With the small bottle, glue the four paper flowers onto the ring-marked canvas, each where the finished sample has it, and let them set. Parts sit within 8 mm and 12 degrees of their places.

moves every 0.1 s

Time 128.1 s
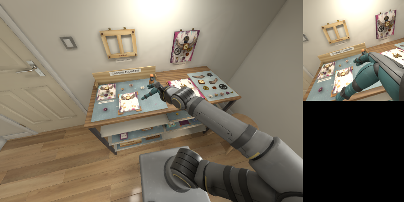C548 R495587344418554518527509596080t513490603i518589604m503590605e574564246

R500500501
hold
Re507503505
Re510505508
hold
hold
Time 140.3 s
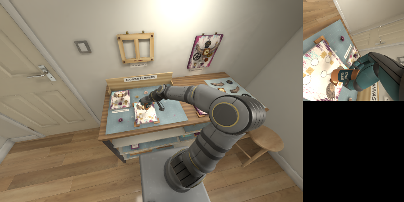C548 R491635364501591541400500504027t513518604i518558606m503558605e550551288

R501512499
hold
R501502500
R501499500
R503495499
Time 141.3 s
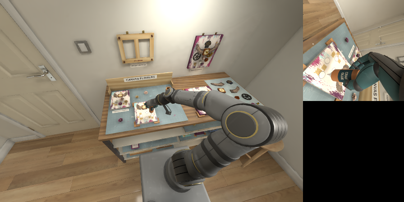C548 R500635358501591541400500504027t513518604i518558606m503558605e555551281

R507510495
hold
hold
R500499501
R497495499
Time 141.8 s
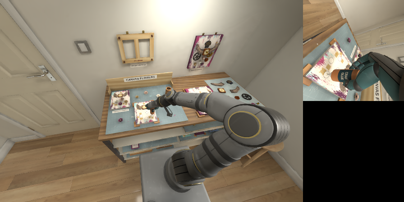C548 R501637357501591540400500504027t513518604i518558606m503558605e557552281

R492491496
R477490487
R465493480
R468501482
R480508489
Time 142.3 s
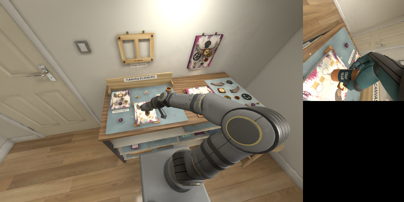C548 R492635353502591541400500504027t513518604i518558606m503558605e553550278

R493510496
hold
hold
R500499501
R497495502
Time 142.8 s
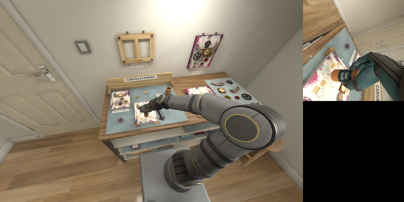C548 R490637351501591540400500504027t513518604i518558606m503558605e553550280

R492491505
R480491512
R467492519
R468499518
R479507512
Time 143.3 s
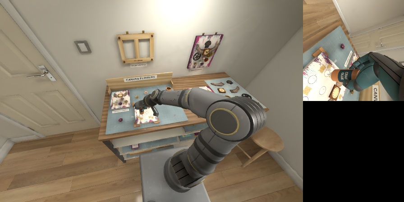C548 R481635356501592540400500504027t513518604i518558606m503558605e546549284

R492509505
R499507502
Rt499508499
hold
R500495500
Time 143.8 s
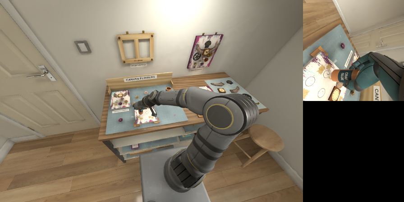C548 R480637357501591540400500504027t512518605i518558606m503558605e546550288

R500489500
R500483500
R501481500
R501485500
hold
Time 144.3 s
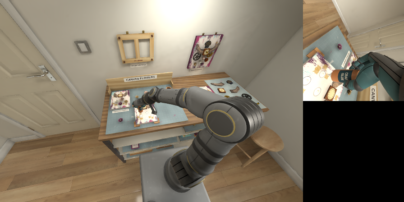C548 R480631357501591541400500504027t512518605i518558606m503558605e544549283

hold
R500499501t501509498
hold
hold
hold
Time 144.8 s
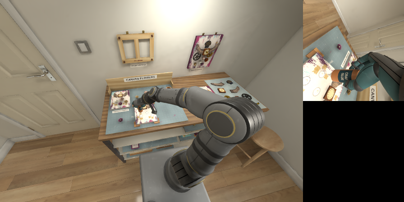C548 R480631357501591540400500504027t512518604i518558606m503558605e543549283

R504490505
R509481510500502500500
R521475523500506500500
R532476535499509500500
R541481546499512500500
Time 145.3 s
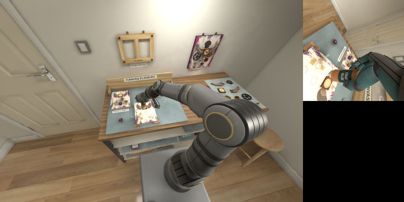C548 R487624364504592540400500510027t512518604i518558606m503558605e543548281

R545485552500513500500
R548490555500514500500
R549493556500514500500
R550495556500514500500
R550495556500514499500
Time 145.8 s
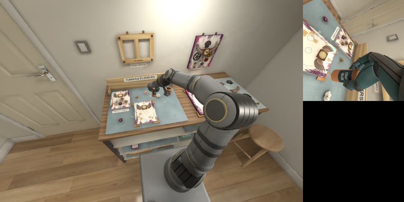C548 R504620384510592538404499526027t512518604i518558606m503558605e547551291

R550495555500514499500
R550494555500514499500t502509499
R549494555501514500500
R549495555501514500500
R547499553501514500500
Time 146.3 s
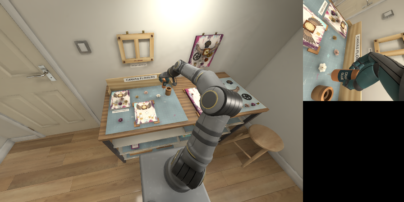C548 R525618408518592535411500546027t513518605i518558606m503558605e552559304

R544504550500513499500
R534512539500510499500
R523519527501507499500
R512526514501504500500
R505529506
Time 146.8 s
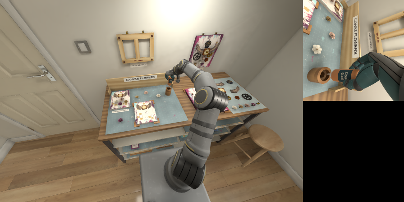C548 R537624420522592533417500556027t513518605i518558606m503558605e553569315

R502531502
R500531500
R500531500
R499527500
R500519500
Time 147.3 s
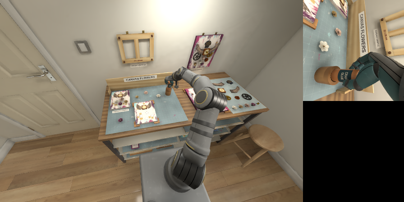C548 R537636421522592533417500556027t513518605i518558606m503558605e555572317

hold
hold
Rt500509498
hold
hold
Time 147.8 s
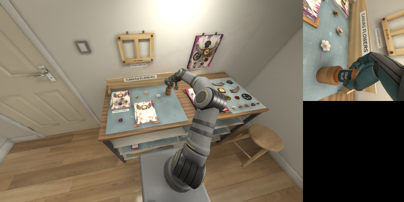C548 R537638421522592533417500556027t513518605i518558606m503558605e555573318

hold
hold
R499499499
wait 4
Rt500504499i500497499m500498499
Rt501500500i500499500m500499500
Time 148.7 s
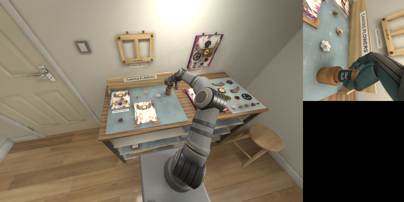C548 R537638420522592533417500556027t513518605i518558606m503558605e555573317

Rt500499500i500501500m500501500
Rt500499500i500502500m500502500
Rt500498500i500503500m500503500
Rt500498500i500503500m500503500
Rt500493500i500509500m500508500
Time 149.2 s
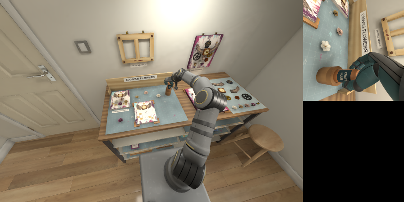C548 R537638420522592533417500556032t513516605i518561606m503561605e555573317

Rt499495500
hold
hold
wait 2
R499496498
R497487495
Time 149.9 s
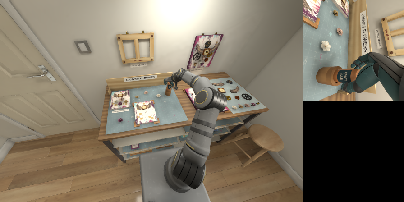C548 R537638420522592533417500556045t513510605i518569606m503568605e555573317

R495476493
R495467491
R495464491
R496467493
R497475495
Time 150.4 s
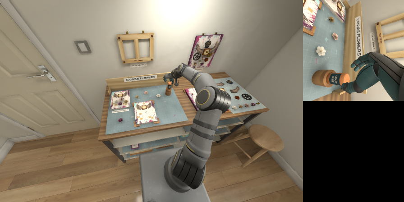C548 R535626417522592533417500556045t513510605i518569606m503568605e553567313

R499485498
hold
hold
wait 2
Rt500499500i500501500
Rt500495501i499506501m500491496
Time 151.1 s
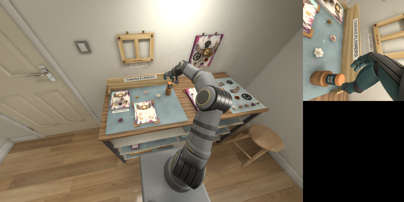C548 R534623417522592533417500556046t513510605i518570606m503568605e553566312

Rt500488500i497513500m501477484
Rt500483499i496517498m502472469
Rt500484498i496513497m502479467
Rm501491477
hold
